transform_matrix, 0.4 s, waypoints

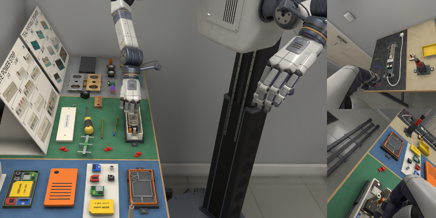R 344 -167 68, 0 0 -100, 53 85 -1, 0, tips 21 44 81, 17 48 124, 6 44 75, -10 40 66, -22 39 60. L 428 455 466, 0 0 -100, -100 0 0, 96, tips 15 12 123, 21 -106 124, 4 -106 125, -13 -107 122, -28 -104 102. Base. Camera 1131 881 846, -58 -65 -49, -78 62 10
right matrix: -0.849 0.529 -0.005 0.344 0.529 0.849 -0.005 -0.167 0.001 -0.007 -1.000 0.068; gripper: 0.000; thumb: 0.021 0.044 0.081; index: 0.017 0.048 0.124; middle: 0.006 0.044 0.075; ring: -0.010 0.040 0.066; little: -0.022 0.039 0.060
left matrix: -0.001 -1.000 0.000 0.428 -1.000 0.001 0.000 0.455 0.000 0.000 -1.000 0.466; gripper: 0.096; thumb: 0.015 0.012 0.123; index: 0.021 -0.106 0.124; middle: 0.004 -0.106 0.125; ring: -0.013 -0.107 0.122; little: -0.028 -0.104 0.102
base: 0.000 0.000 0.000

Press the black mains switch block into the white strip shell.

right matrix: -0.801 0.598 0.030 0.347 0.599 0.800 0.039 -0.163 -0.001 0.049 -0.999 0.068; index: 0.017 0.048 0.125; middle: 0.006 0.043 0.075; little: -0.021 0.039 0.060
left matrix: -0.001 -1.000 0.001 0.428 -1.000 0.001 0.000 0.455 0.000 -0.001 -1.000 0.466
